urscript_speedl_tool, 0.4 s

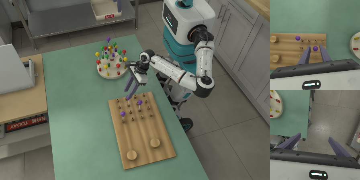R -131 916 1494, 0 100 0, -29 0 96, 128. L -40 1009 768, -38 91 -18, -41 0 91, 40. Base. Camera 1148, 0 79 62, 100 0 0

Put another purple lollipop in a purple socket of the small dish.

speedl(in_tool([0.000, 0.000, 0.000, 0.00, 0.00, 0.00]), a=5) # right
rq_move(0) # right
speedl(in_tool([-0.002, -0.002, 0.006, 0.00, 0.00, 0.00]), a=5) # left
rq_move(175) # left
set_base([0.000, 0.000, 0.000])
